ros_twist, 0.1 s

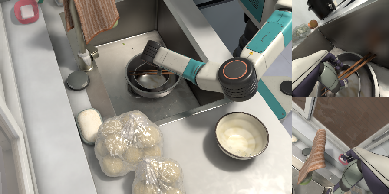R 628 -135 522, 0 0 -100, 100 0 0, 93, tips 15 -10 122, 21 103 119, 4 105 123, -13 105 119, -28 101 98. L 439 7 99, -5 2 -100, 38 92 0, 37, tips 15 -22 122, 23 -74 123, 6 -74 123, -9 -31 78, -18 -32 70. Camera 800 850 1145, -20 -56 -81, -94 35 -1

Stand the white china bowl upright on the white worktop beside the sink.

right_twist: {linear: {x: 0.000, y: 0.000, z: 0.000}, angular: {x: 0.00, y: 0.00, z: 0.00}}
right_gripper: {position: 0.093}
right_thumb: {thumb_x: 0.000, thumb_y: 0.000, thumb_z: 0.000}
right_index: {index_x: 0.000, index_y: 0.000, index_z: 0.000}
right_middle: {middle_x: 0.000, middle_y: 0.000, middle_z: 0.000}
right_ring: {ring_x: 0.000, ring_y: 0.000, ring_z: 0.000}
right_little: {little_x: 0.000, little_y: 0.000, little_z: 0.000}
left_twist: {linear: {x: -0.008, y: -0.003, z: -0.083}, angular: {x: 0.00, y: 0.00, z: 0.00}}
left_gripper: {position: 0.038}
left_thumb: {thumb_x: 0.000, thumb_y: 0.000, thumb_z: 0.000}
left_index: {index_x: 0.000, index_y: 0.000, index_z: 0.000}
left_middle: {middle_x: 0.000, middle_y: 0.000, middle_z: 0.000}
left_ring: {ring_x: 0.001, ring_y: -0.012, ring_z: 0.003}
left_little: {little_x: 0.000, little_y: 0.000, little_z: 0.000}
